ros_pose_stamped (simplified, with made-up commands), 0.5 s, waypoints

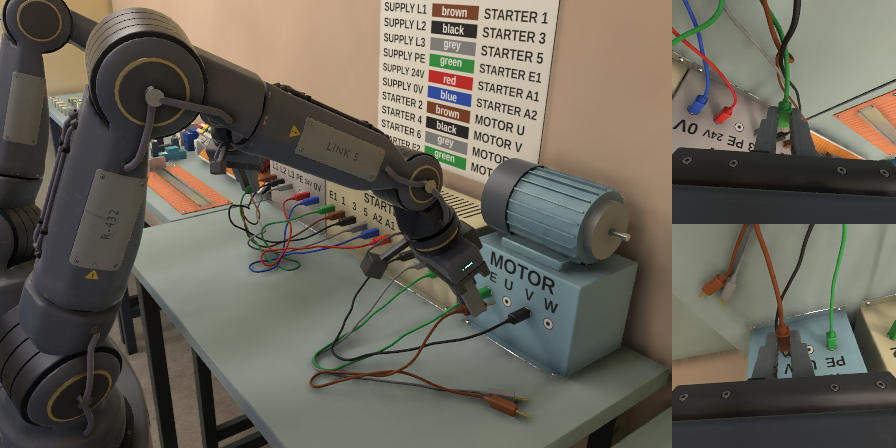R 558 -342 109, 49 -9 -87, 19 98 0, 12. L 531 264 109, 39 31 -87, -63 78 0, 12. Base. Camera 6 -831 526, 52 76 -39, 83 -56 0
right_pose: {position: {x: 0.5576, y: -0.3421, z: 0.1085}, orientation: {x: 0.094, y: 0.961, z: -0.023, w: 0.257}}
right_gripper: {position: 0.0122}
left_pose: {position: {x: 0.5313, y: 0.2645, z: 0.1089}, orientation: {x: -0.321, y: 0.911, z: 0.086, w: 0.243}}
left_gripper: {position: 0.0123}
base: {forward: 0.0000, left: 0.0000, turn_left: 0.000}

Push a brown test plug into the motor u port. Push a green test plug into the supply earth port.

right_pose: {position: {x: 0.6022, y: -0.3242, z: 0.0908}, orientation: {x: 0.004, y: 0.966, z: -0.002, w: 0.258}}
right_gripper: {position: 0.0002}
left_pose: {position: {x: 0.5960, y: 0.2738, z: 0.1018}, orientation: {x: -0.040, y: 0.965, z: 0.012, w: 0.260}}
left_gripper: {position: 0.0003}
base: {forward: 0.0005, left: 0.0000, turn_left: 0.000}
